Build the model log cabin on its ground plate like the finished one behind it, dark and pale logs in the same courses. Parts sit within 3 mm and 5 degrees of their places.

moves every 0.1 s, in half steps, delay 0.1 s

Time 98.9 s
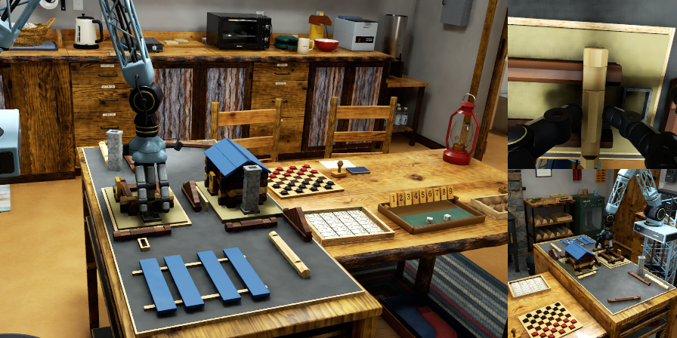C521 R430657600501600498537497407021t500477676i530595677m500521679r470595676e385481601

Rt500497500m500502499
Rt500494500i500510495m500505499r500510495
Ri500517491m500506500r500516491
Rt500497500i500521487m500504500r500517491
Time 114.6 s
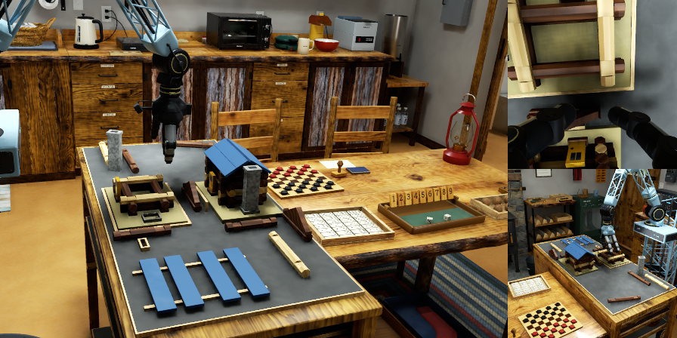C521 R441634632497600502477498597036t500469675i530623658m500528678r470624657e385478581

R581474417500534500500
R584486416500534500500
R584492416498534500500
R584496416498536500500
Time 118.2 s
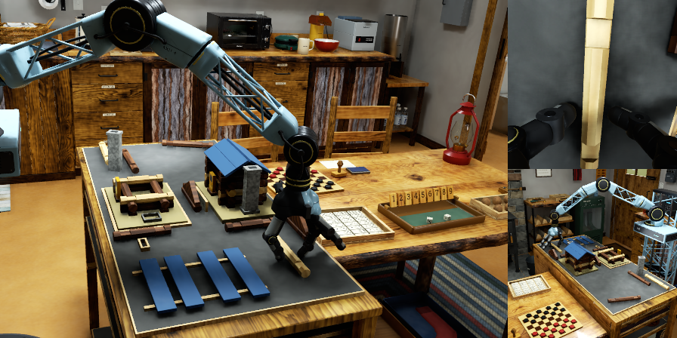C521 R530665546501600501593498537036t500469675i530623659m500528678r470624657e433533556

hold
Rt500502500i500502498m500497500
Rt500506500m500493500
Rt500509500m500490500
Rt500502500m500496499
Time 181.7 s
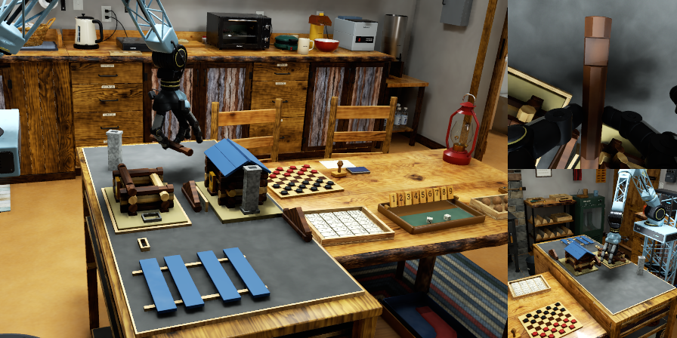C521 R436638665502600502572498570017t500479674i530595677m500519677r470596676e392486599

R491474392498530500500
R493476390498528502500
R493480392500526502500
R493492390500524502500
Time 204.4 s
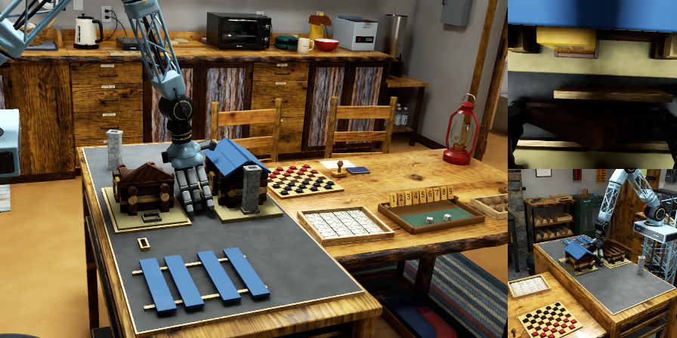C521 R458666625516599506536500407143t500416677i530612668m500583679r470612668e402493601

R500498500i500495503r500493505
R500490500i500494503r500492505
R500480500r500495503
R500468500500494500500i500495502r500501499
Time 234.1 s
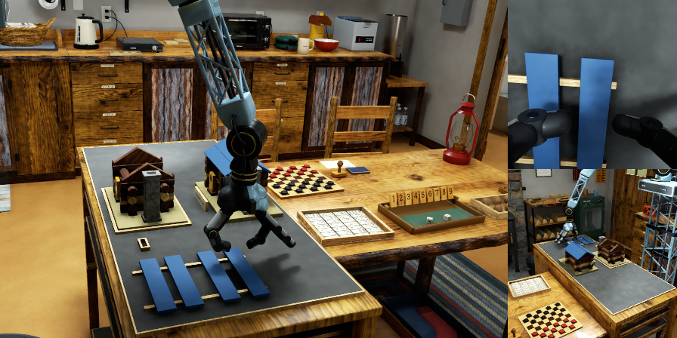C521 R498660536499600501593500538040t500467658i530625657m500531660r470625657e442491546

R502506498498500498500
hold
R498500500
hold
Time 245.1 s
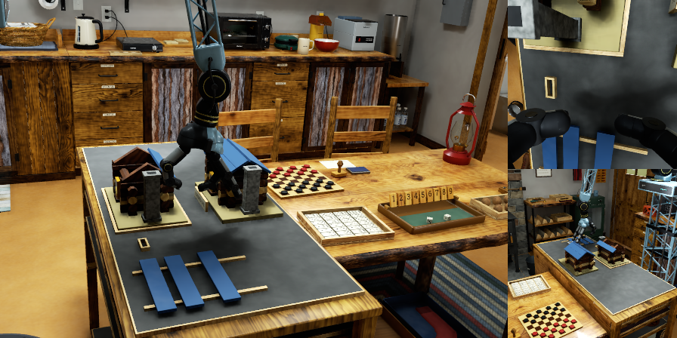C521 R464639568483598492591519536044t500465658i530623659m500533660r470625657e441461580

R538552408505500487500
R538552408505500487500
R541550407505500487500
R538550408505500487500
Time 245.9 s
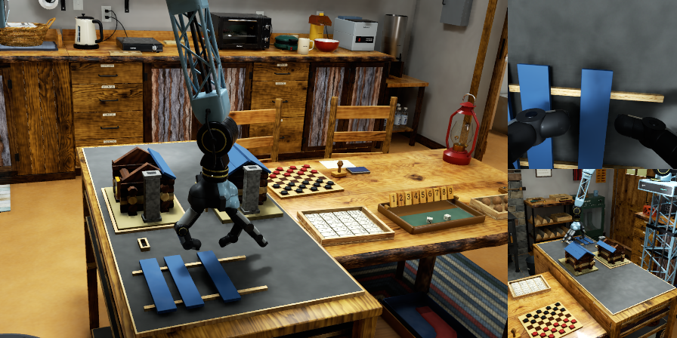C521 R481659532498600499593502537044t500465658i530623659m500533660r470625657e441483542

R504512493
hold
hold
hold
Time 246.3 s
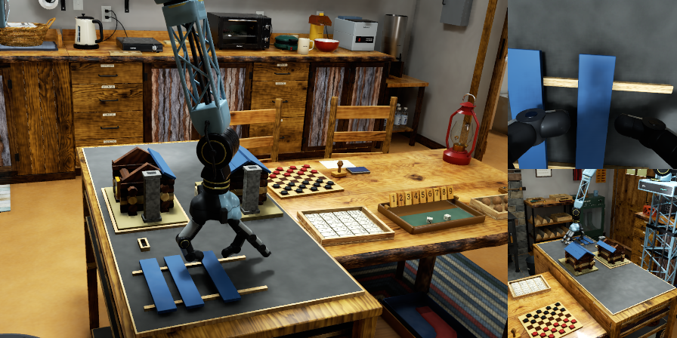C521 R482663529500600500593500537044t500465658i530623659m500533660r470625657e440487539

R502508500
R502514500
R500520500
R502520500500502498500
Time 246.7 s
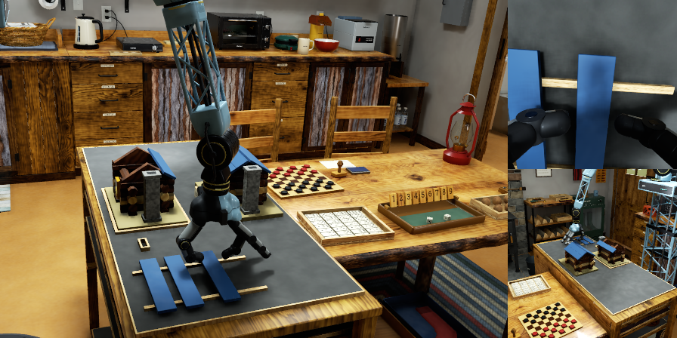C521 R482664529500600500593500537044t500465658i530623659m500533660r470625657e440488539

R500518500
R500514500
hold
hold
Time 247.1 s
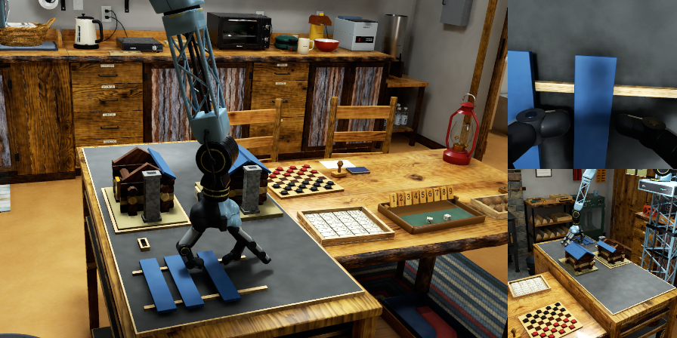C521 R483668529500600500593500536044t500465658i530623659m500533660r470625657e440492539

hold
Rt500505500i500502498m500497500
Rt500507500m500493500
Rm500490500
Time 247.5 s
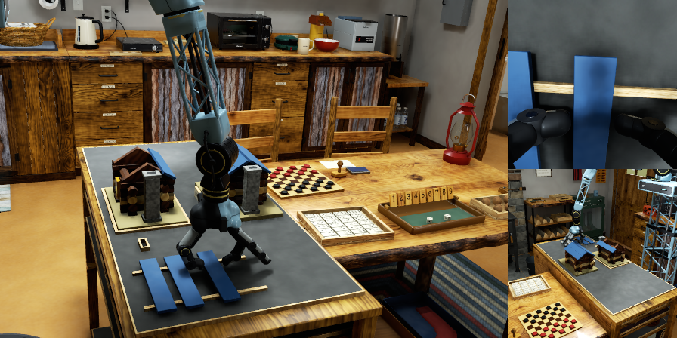C521 R483668529501600500593499537041t500467658i530622659m500532660r470625657e440492539

Rm500495500
Rt500498500m500499500
Rt500501498i500501499m500495497r500498502
Rr500496504
Rt500503498i500499500m500495498
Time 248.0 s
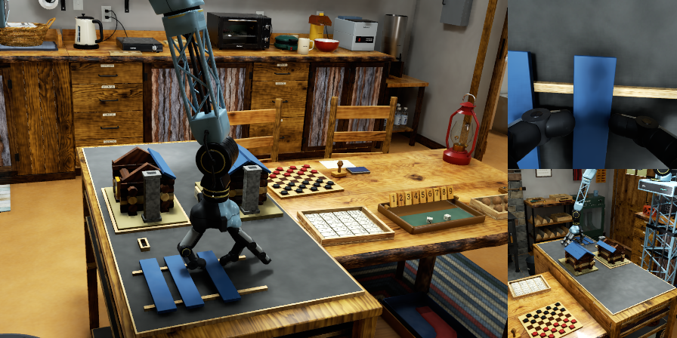C521 R483668529501600500593499537033t500470658i530622660m500526660r470625657e440492539

hold
Rt500504499i500500499m500495499
Rt500505498i500502498m500494498r500499501
Rm500493498
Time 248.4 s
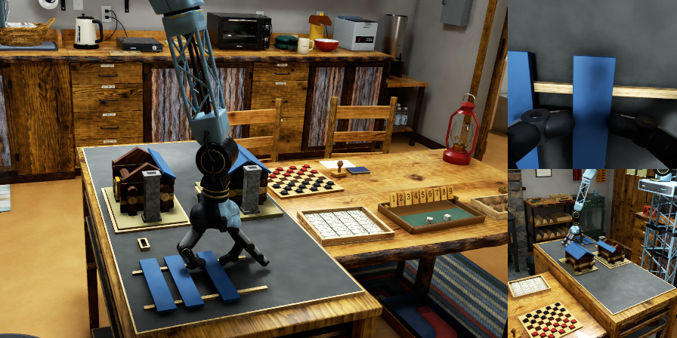C521 R483668529501600500593499537032t500470658i530616664m500526659r470620661e440492539

R500496500t500506498i500503497m500492497r500499501
R500496500500500502500
R500496500t500507497i500503497m500490496r500498501
hold
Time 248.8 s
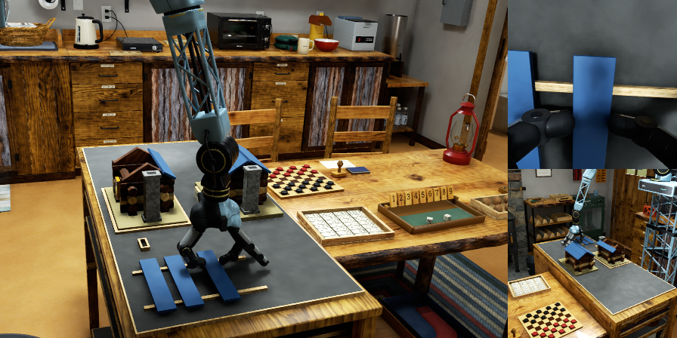C521 R483668529500600500593500537032t500470658i530613667m500526660r470619662e440492539

Rt500508497i500504497m500488496r500499501
Rt500509497m500487495r500495504
hold
R500498500t500510496i500503498m500485494r500498501
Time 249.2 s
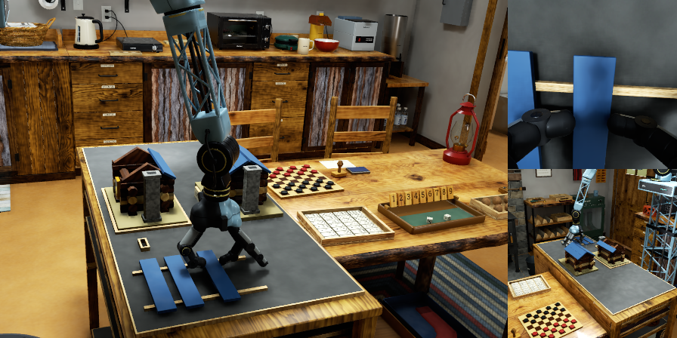C521 R483668529500600500593500537032t500470658i530614666m500526660r470615665e440492539

Rm500484493r500499500
Rt500511495i500501499m500483492r500498501
R500498500i500499501r500495504
R500496500t500512494i500498501m500482491r500493504
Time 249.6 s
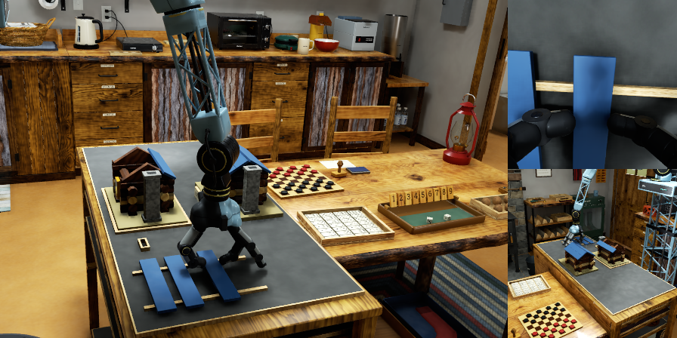C521 R483667529500600500593500537031t500470659i530615665m500526660r470612667e440491539

R500494500i500497502m500481491r500495503e500494500
R498494500t500513494i500496502e500494500
R500492500i500494504m500480490r500495503e500492500
R500492500t500514493i500493504m500479489r500494503e500492500
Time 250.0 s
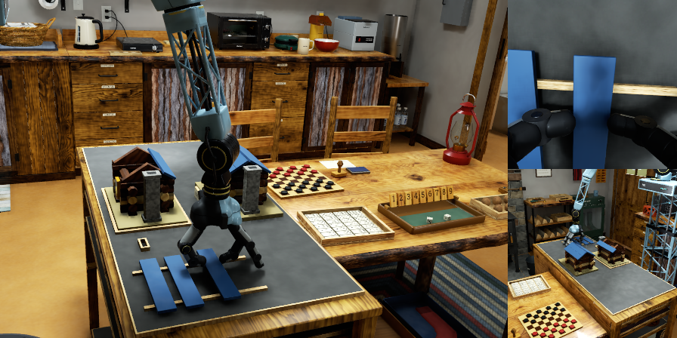C521 R482666529500600500593500537031t500471659i530611668m500526660r470606670e440490539

R502488500i500492505m500478489e500486502
R498490502t500515493i500493504r500495502
R498490502t500515492i500493504m500477488r500496502e500490500
R500490500e500490500
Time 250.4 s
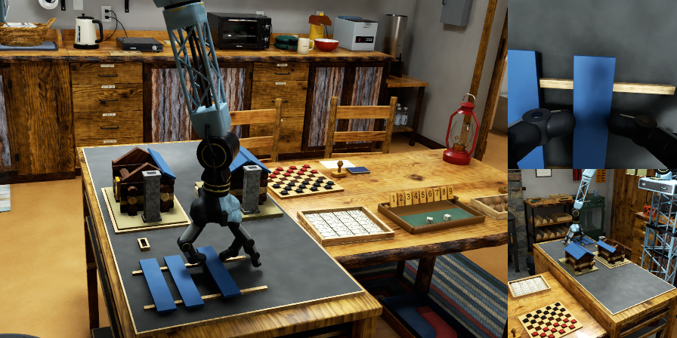C521 R482664529500600500593500537031t500471659i530603673m500526660r470599674e440489539

R500490500i500496502r500497502e499492496
R500492500i500497501r500497501e500492500
R500492500t500515493i500497501m500478489e500492500
Ri500497501r500498501e500492502
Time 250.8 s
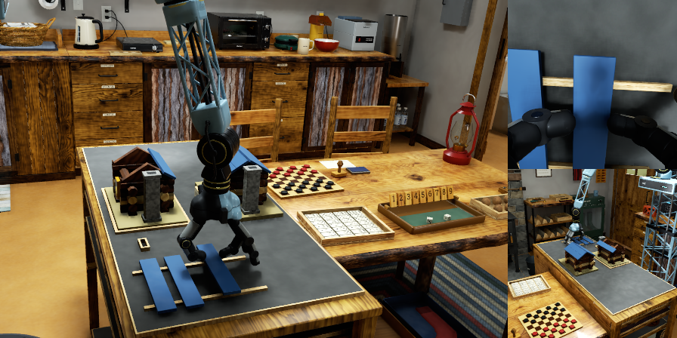C521 R482662529500600500593500536031t500471659i530597675m500525660r470595676e440487539

R498498500
hold
hold
hold
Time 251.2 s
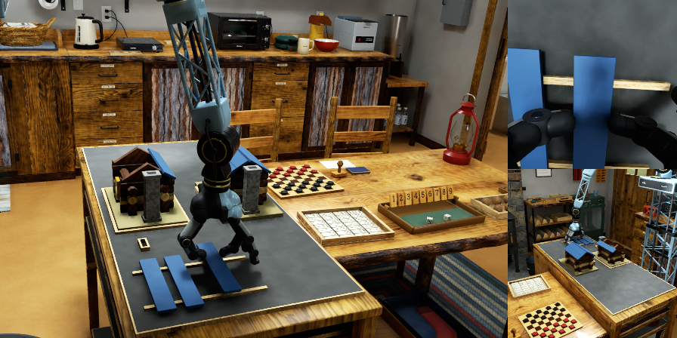C521 R482662529500600500593500536031t500471659i530595676m500526660r470595676e440486539

R500498500
R500488502500500498500
R497472503
R492448508501500496500t500514493m500479490
R484430519503500495500
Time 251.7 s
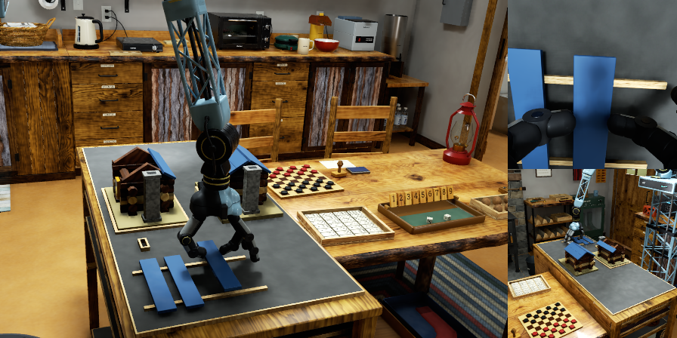C521 R482659529501600500593499536031t500471659i530595676m500526660r470594676e440483539

R472416537504500493500
R456416552504500491500
R445424566505500489500t500513493
R439438575505500489500
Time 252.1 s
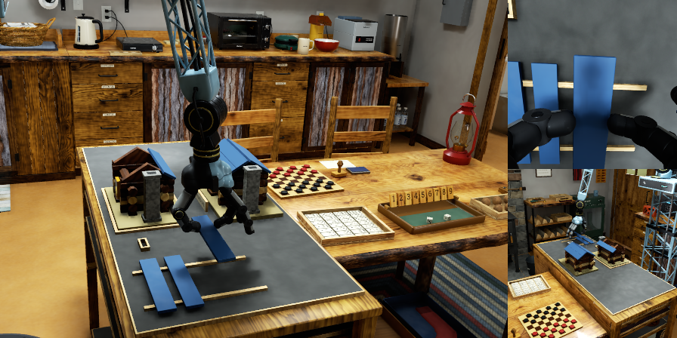C521 R477644536506600502593493536031t500471659i530595676m500526661r470594676e437465539

R436450580505500489500
R432458586506500489500
R430464587507500487500
R428468587507500487500
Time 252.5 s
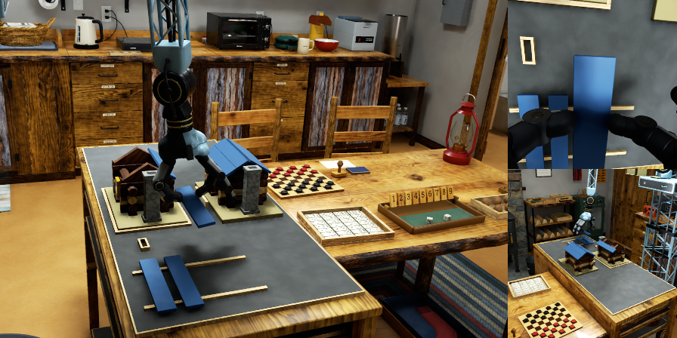C521 R464633552515599505592484536031t500471659i530595676m500526661r470594676e435451543

R428472587505500487500e499478522
R429474589505500487500e502486521
R428474589505500485500e505494524
R428474589507500485500e508502530
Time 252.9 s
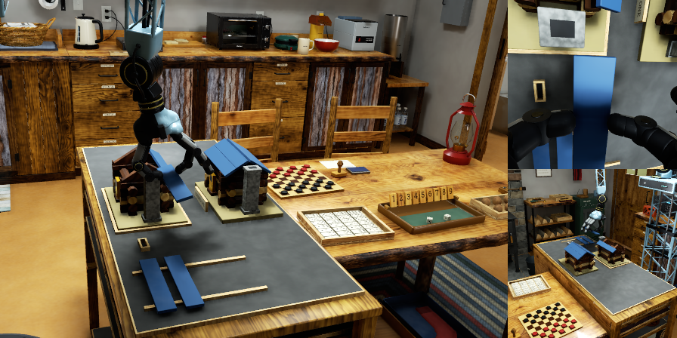C521 R449627569525596508590474535031t500471659i530595676m500526661r470594676e434445548

R428474589507500485500e513508536
R428474589505500487500e514516538
R429474589505500487500e517524545
R430474587505500487500e519530553
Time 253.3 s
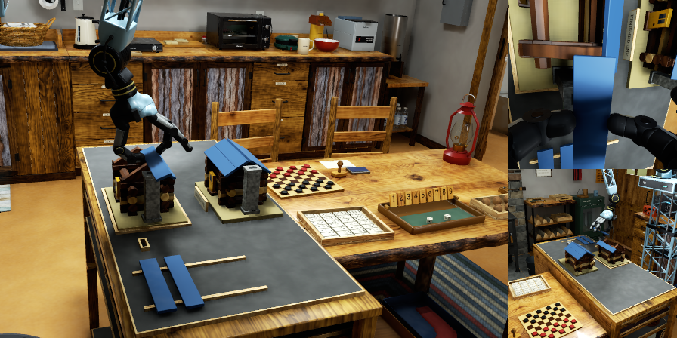C521 R434621587535593512587463534031t500471659i530595676m500525661r470594677e436447556

R429476589505500487500
R428478589505500487500
R428484589505500489500
R430496587505500489500
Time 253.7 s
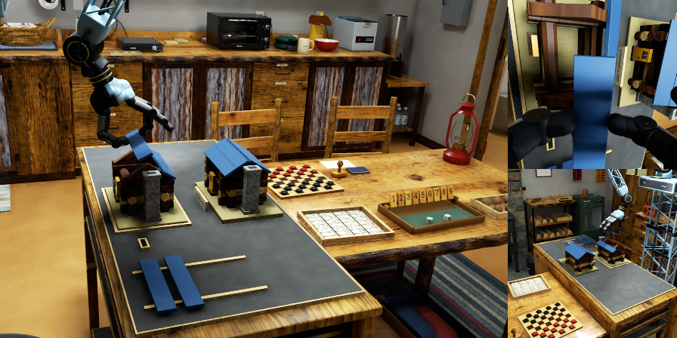C521 R420616604543589515583454532031t500471659i530595676m500525661r470594677e440454569

R443528572504500491500e525604575
R456560554504500493500e522626558
R475582529e515624534
R490584510e508602518
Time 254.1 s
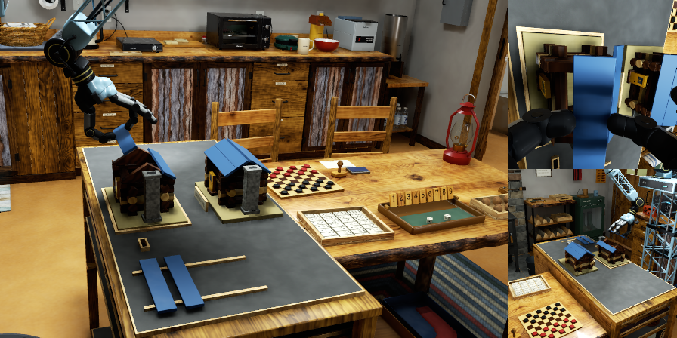C521 R408620619549586517580448531031t500471659i530595676m500525661r470594677e445473584

R498566500e503570505
R500542500500498500500e500544500
R500520500
hold
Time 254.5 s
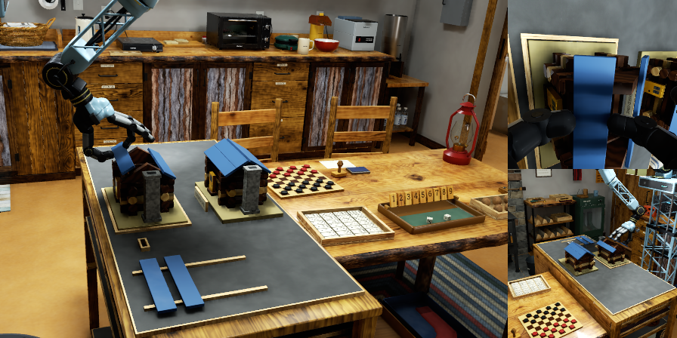C521 R406634621549585518579447531031t500471659i530595676m500525661r470594677e446489587

hold
R500500498
R501502496
R501506494500500498500
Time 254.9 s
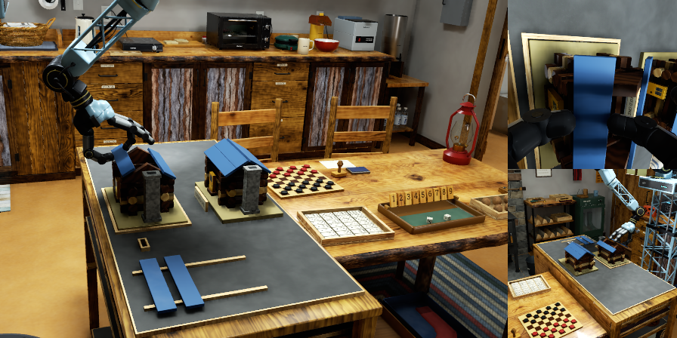C521 R407635621549585518579447531031t500471659i530595676m500525661r470594677e446490586

R502508492
R501510494
R501510496
R500510498
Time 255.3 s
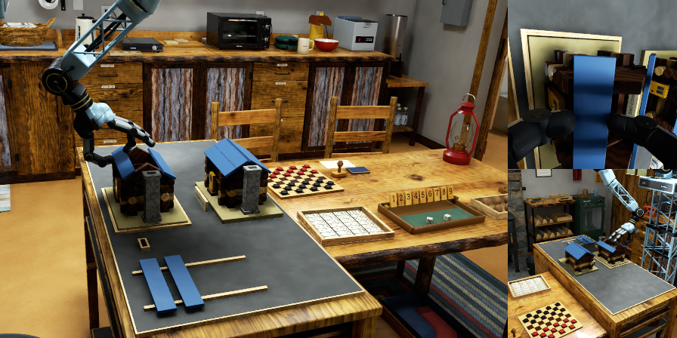C521 R407637619550585518579447531031t500471659i530595676m500525661r470594677e446492586

R500510500
R500508500m500480490
R500508500
R500506500t500511495m500484493
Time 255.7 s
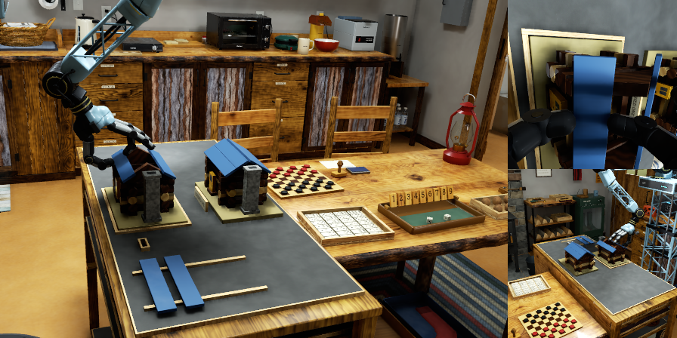C521 R407639619550585518579447531031t500471659i530595676m500526661r470594677e446494586

R500504500t500504498m500494497
Rt500499500m500500501
Rm500501500
Rt500498500
Rt500498500m500502500
Rt500496500m500504500
Rt500496500i500508496m500506500r500509496
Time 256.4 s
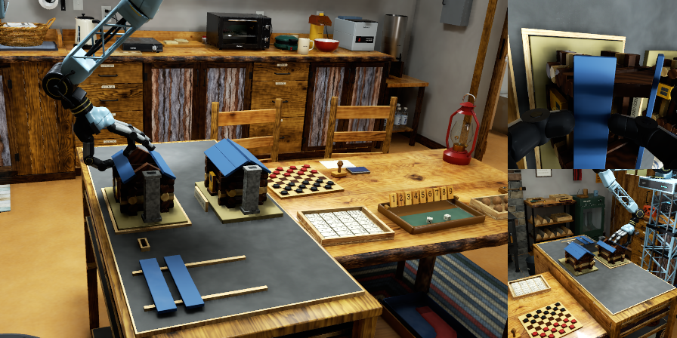C521 R407639619550585518579447531034t500469659i530595676m500527660r470594677e446495586

Rt500497500i500518490m500504500r500517491
Rt500499500i500520488r500517490
Ri500518488r500516490
Ri500513490r500514489
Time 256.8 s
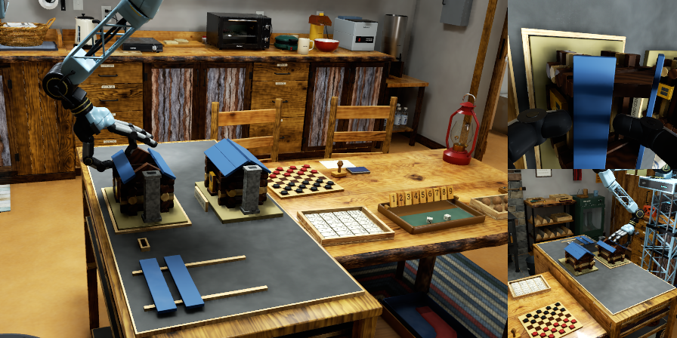C521 R407640619550585518579447531042t500466658i530610668m500531660r470608669e446495586

Ri500509493r500511491
Rr500507494
Ri500503498
R500498500r500502498
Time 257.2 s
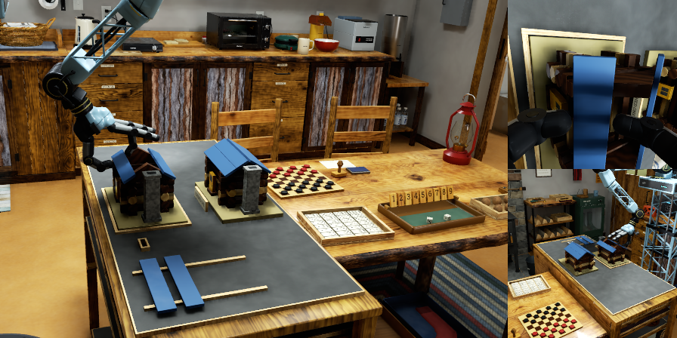C521 R407640619550585518579447531042t500466658i530624658m500531660r470622659e446494586

R497490497r500501499
R495476497
R498450491500500502500i500502498
R504430482499500504500i500502498
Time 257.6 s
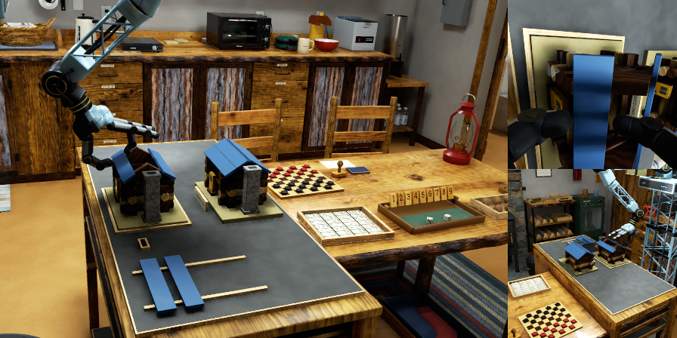C521 R407637619550585518579447531042t500466658i530623658m500531660r470624657e446493586

R518428455498500508500t500499500m500502500e495388450
R530440427498498510500e487384417
R540468402499498512500
R542496392499498514500
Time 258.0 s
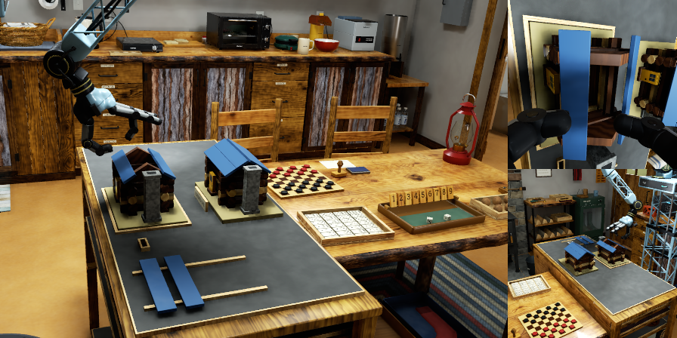C521 R410624611546587517581451532043t500466658i530623659m500533661r470624657e445473577

R544516391499498514500i500503497
R546528393497498514500e476460405
R544536393497498516500
R542538392499500516500
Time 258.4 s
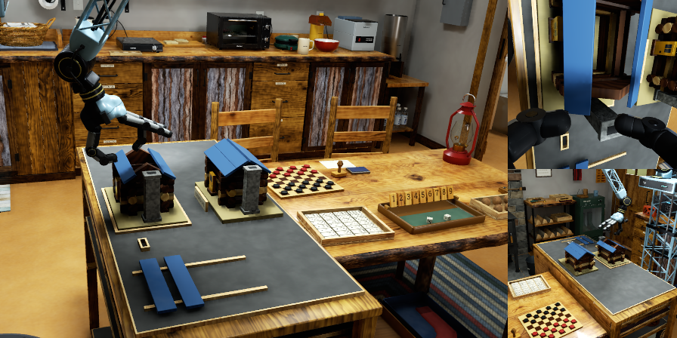C521 R419626589538591517584458534044t500466658i530623659m500533661r470624657e441460556

R541540394499500516500
R543540397499498516500
R543540397496498518500
R543540395497498516500
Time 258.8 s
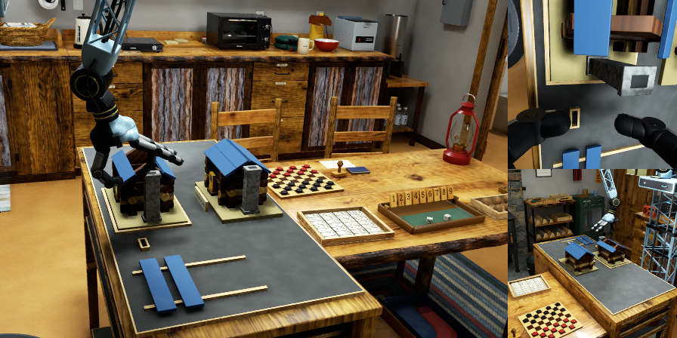C521 R427634568527595516588469535044t500466658i530622659m500533661r470624657e436458540

R543540397497500516500
R543540397497500516500
R543540397499500514500
R541542396499500514500
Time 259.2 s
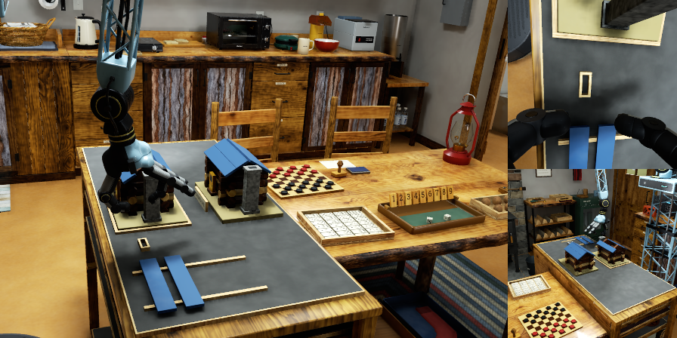C521 R436643547516598514591480536044t500466658i530622659m500533661r470624657e431460525

R541546396497500512500
R540548402497498512500
R534554417498500510500
R527556432498500508500
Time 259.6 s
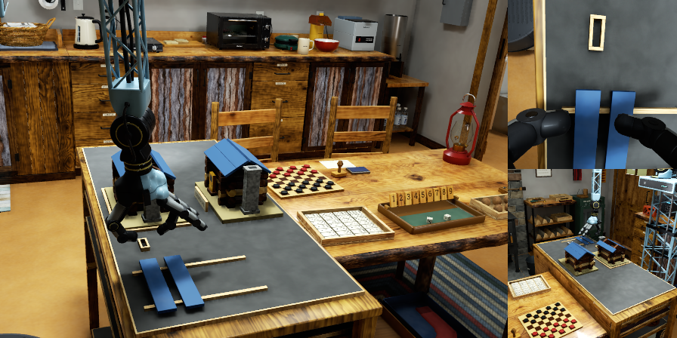C521 R445652526507599513592489537044t500466658i530622659m500533661r470624657e423470508

R517550461
R508536481
R503518497498500500500
hold
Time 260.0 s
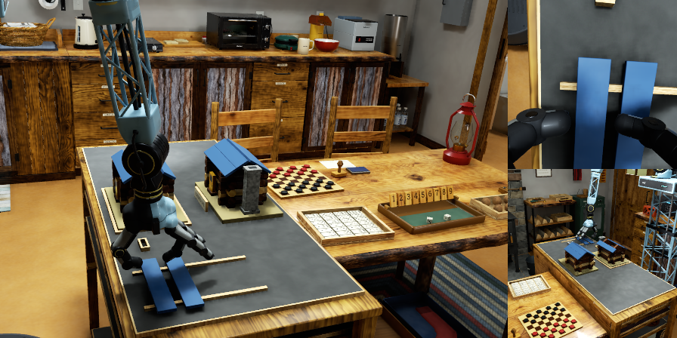C521 R449662516503599513592493537044t500466658i530622659m500533661r470624657e419481500

hold
hold
R500506500
R500514500500502500500
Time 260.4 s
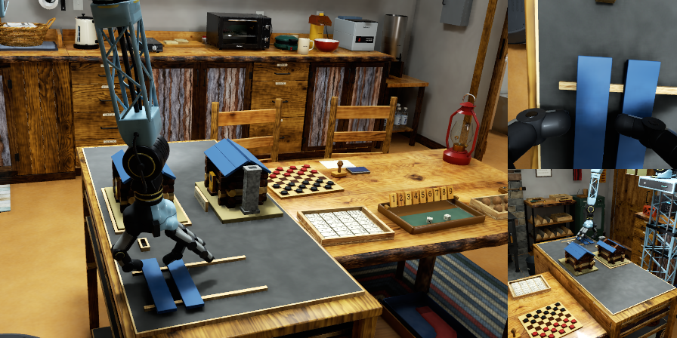C521 R449663516503599512592493537044t500466658i530622659m500533661r470624657e420482501

R500520500
R500522498500502500500
R500518498
R500514500
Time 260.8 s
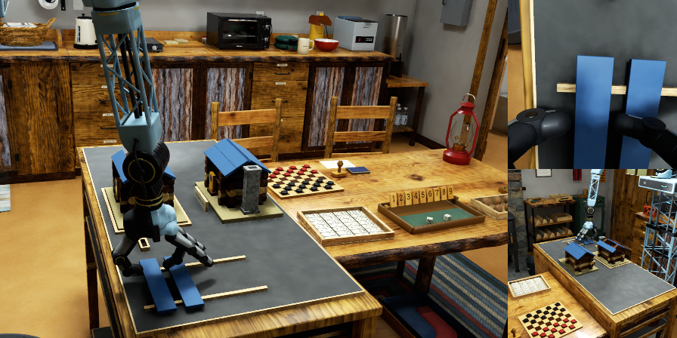C521 R449666516503599512593493536044t500466658i530622659m500533661r470624657e420486501

hold
hold
hold
Rt500503500i500502498m500498500
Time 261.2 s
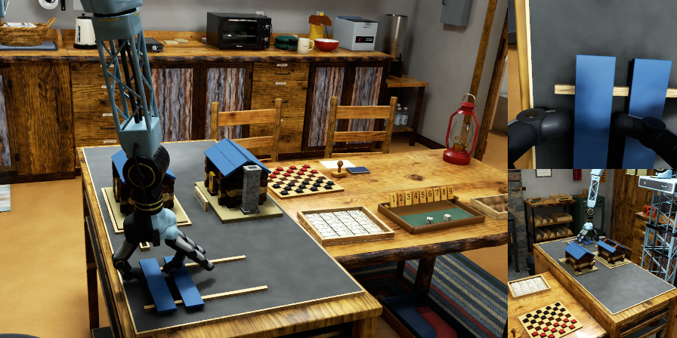C521 R449668516503599512593493536044t500466658i530622659m500533661r470624657e420487501

Rt500507500m500494500
Rm500491500
Ri500503497m500494500
Rt500503499m500494499
Rt500501498i500503497m500494497r500499501
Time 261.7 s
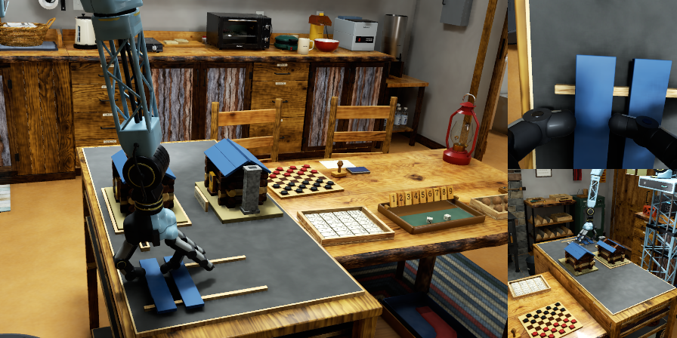C521 R449668516503599512593493536032t500471658i530621660m500527661r470624657e420487501

Rt500508495i500500499m500483491r500495505
Rt500515492i500497503m500473485r500493506
Rt500518491i500494505m500471483r500493506
Rt500519490i500494505m500470483r500492506
